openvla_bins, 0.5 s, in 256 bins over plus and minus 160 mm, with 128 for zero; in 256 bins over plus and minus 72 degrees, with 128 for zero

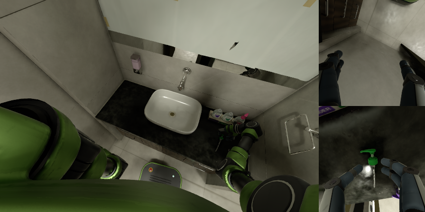R 500 234 905, -3 57 82, 84 46 -29, 42, tips 0 -30 145, 12 29 146, -12 29 147. L -551 291 800, -17 42 89, -5 90 -43, 126, tips 0 75 145, 12 -74 147, -12 -74 146. Base. Camera 955, 0 -52 -85

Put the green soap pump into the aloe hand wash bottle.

128 140 148 128 128 129 66 128 133 127 128 124 127 128 123 127 128 128 128 128 128 128 255 128 128 128 128 128 128 128 128 128 128 128 128
